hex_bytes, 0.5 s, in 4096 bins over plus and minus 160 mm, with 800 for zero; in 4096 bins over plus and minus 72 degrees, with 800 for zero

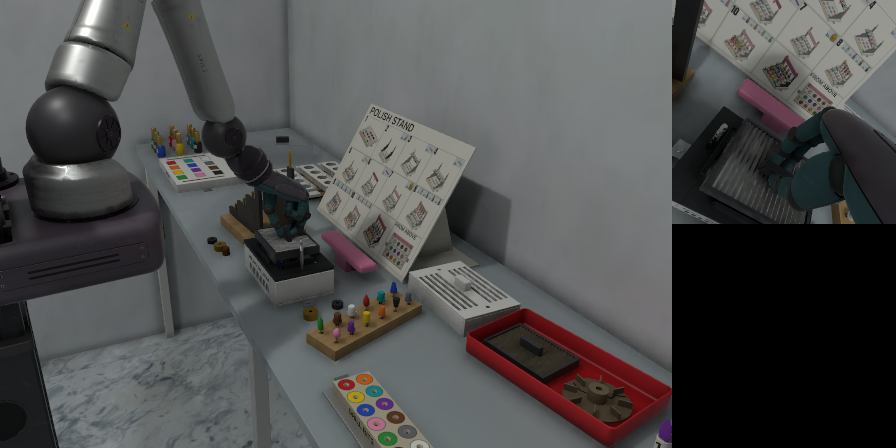R -92 488 1081, 1 100 1, 90 -1 44, 5, tips 15 36 124, 23 56 126, 6 56 125, -10 43 56, -22 42 51. Base. Camera 599, 0 40 92, 100 -1 0

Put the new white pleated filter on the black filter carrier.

8027FB8BB800800800FFF800800800800800800800800800800800800800800800800800800
